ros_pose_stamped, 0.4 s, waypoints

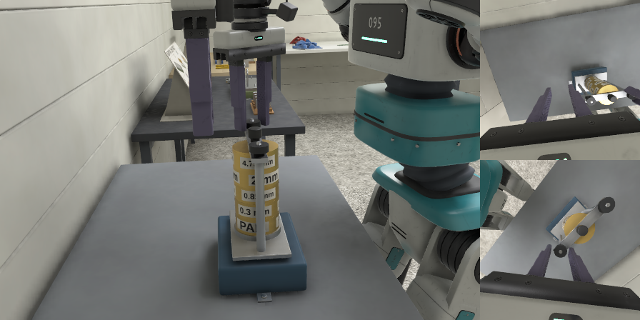R 412 44 258, 0 0 -100, 91 41 0, 44. L 534 269 327, 0 0 -100, -18 -98 0, 44. Base. Camera 611 837 473, -20 -92 -34, -97 23 -4
right_pose: {position: {x: 0.4124, y: 0.0437, z: 0.2585}, orientation: {x: 0.541, y: 0.841, z: -0.002, w: 0.000}}
right_gripper: {position: 0.0441}
left_pose: {position: {x: 0.5344, y: 0.2693, z: 0.3267}, orientation: {x: 0.996, y: -0.091, z: -0.001, w: 0.001}}
left_gripper: {position: 0.0440}
base: {forward: 0.0000, left: 0.0000, turn_left: 0.000}

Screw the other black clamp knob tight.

right_pose: {position: {x: 0.4134, y: 0.0340, z: 0.2859}, orientation: {x: 0.542, y: 0.840, z: -0.001, w: 0.001}}
left_pose: {position: {x: 0.5341, y: 0.2691, z: 0.3267}, orientation: {x: 0.996, y: -0.091, z: -0.001, w: 0.001}}
base: {forward: -0.0001, left: 0.0000, turn_left: 0.000}
